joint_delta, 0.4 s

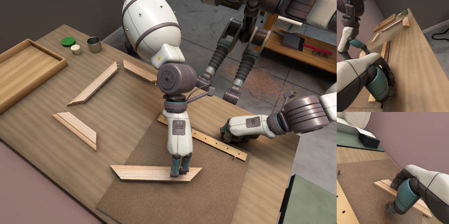R joints 148 20 -121 90 76 -35 53, 874 85 46, 10 6 -99, 86 51 12, 53, tips 22 21 153, 30 94 155, 5 95 155. L joints 142 62 -113 111 110 -45 -26, 688 209 -1, -1 0 -100, -41 91 0, 0, tips 24 -48 133, 28 -66 135, 9 -54 84. Torso joints 292. Base. Camera 1097 162 640, -49 -28 -83, -53 85 3

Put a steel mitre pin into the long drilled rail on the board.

R481482491471554485449501t500499500i502499501m500502503 L504499490510495508509500t500498499i500502499m500500500 B500500500
